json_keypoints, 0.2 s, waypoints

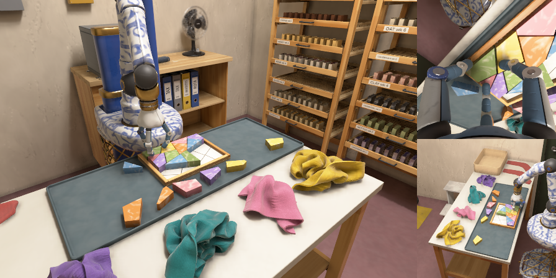R 355 -75 56, 0 0 -100, 94 33 0, 56, tips 0 -37 147, 30 17 147, -31 17 147. Base. Camera 1124 -415 531, -70 53 -48, 60 80 -1
{"arm": {"points": [354.6, -75.5, 176.4, 319.3, -87.9, 56.3, 390.5, -62.6, 56.5], "thumb": [0.0, -37.1, 147.2], "index": [30.4, 16.8, 146.6], "middle": [-31.0, 17.2, 146.6]}, "base": [0.0, 0.0, 0.000]}

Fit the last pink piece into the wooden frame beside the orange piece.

{"arm": {"points": [371.1, -75.5, 187.1, 326.1, -88.7, 66.9, 416.9, -62.0, 67.3], "thumb": [0.0, -46.1, 147.1], "index": [39.6, 22.5, 146.6], "middle": [-39.2, 22.7, 146.6]}, "base": [-0.1, -0.1, 0.000]}
